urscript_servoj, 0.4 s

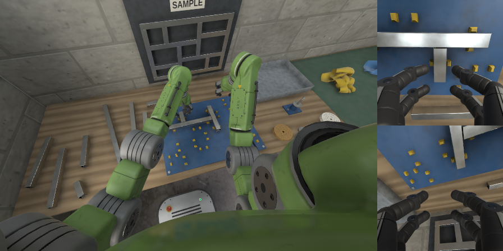R joints 16 -16 76 72 133 131 42, 568 -329 168, 44 -12 -89, 27 96 0, 34, tips 18 -25 146, 18 25 146, -18 25 146, -18 -26 146. L joints -33 22 64 14 37 -118 -18, 575 -98 64, 7 0 -100, 1 100 0, 34, tips 18 25 146, 18 -25 146, -18 -25 146, -18 25 146. Torso joints 677. Base. Camera 127 -20 681, 49 -13 -86, -25 -97 0
servoj([0.2754, -0.2823, 1.3272, 1.2628, 2.3140, 2.2889, 0.7403]) # right
rq_move(186) # right
set_thumb([0.018, -0.025, 0.146]) # right
set_index([0.018, 0.025, 0.146]) # right
set_middle([-0.018, 0.025, 0.146]) # right
set_ring([-0.018, -0.026, 0.146]) # right
servoj([-0.5751, 0.3920, 1.1148, 0.2410, 0.6451, -2.0584, -0.3162]) # left
rq_move(186) # left
set_thumb([0.018, 0.025, 0.146]) # left
set_index([0.018, -0.025, 0.146]) # left
set_middle([-0.018, -0.025, 0.146]) # left
set_ring([-0.018, 0.025, 0.146]) # left
set_torso([0.677])
set_base([0.000, 0.000, 0.0000])

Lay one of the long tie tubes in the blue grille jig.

servoj([0.0545, -0.3279, 1.3314, 1.3088, 2.1930, 2.3292, 0.8659]) # right
rq_move(187) # right
set_index([0.018, 0.024, 0.146]) # right
servoj([-0.5074, 0.2306, 1.4225, 0.2532, 0.7102, -2.2206, -0.2546]) # left
rq_move(185) # left
